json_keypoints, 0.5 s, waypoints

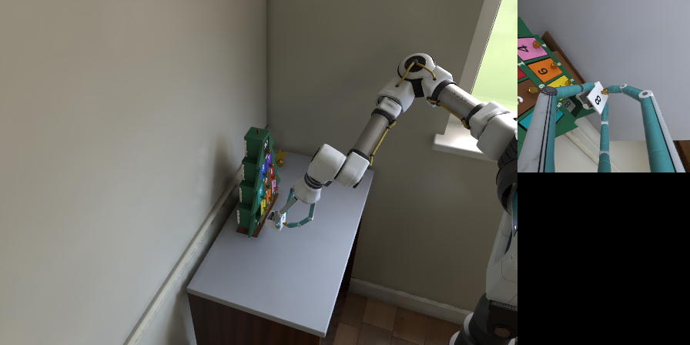R 601 -175 858, 37 1 -93, -44 88 -17, 35, tips 0 -27 200, 11 8 201, -25 17 202. Base. Camera 294 797 1912, 29 -71 -64, -93 -37 -1
{"arm": {"points": [556.8, -175.8, 969.2, 613.2, -199.1, 862.3, 589.2, -150.8, 853.1], "thumb": [0.0, -27.2, 199.8], "index": [11.2, 8.4, 200.8], "middle": [-24.9, 17.0, 201.5]}, "base": [0.0, 0.0, 0.000]}

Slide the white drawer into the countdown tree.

{"arm": {"points": [582.5, -180.3, 961.0, 636.4, -194.4, 852.9, 617.6, -160.0, 846.4], "thumb": [0.0, -8.3, 194.7], "index": [7.8, 5.3, 199.8], "middle": [-8.6, -5.3, 194.7]}, "base": [0.0, 0.2, -0.001]}
